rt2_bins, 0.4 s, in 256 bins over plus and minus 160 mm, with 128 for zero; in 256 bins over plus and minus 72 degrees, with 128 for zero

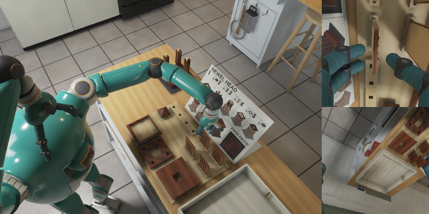R 209 -54 566, 26 0 -96, 0 100 0, 126, tips 0 -75 146, 12 74 147, -12 74 147. L 578 355 145, 0 0 -100, -63 -78 0, 27, tips 0 23 146, 12 -21 147, -12 -21 147. Base. Camera 599 -312 1194, -21 56 -80, 94 34 0

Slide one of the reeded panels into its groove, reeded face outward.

0 128 128 128 128 128 128 0 128 128 128 128 128 128 128 128 128 128 128 115 128 128 128 233 128 121 128 128 134 128 128 133 128 128 128 128
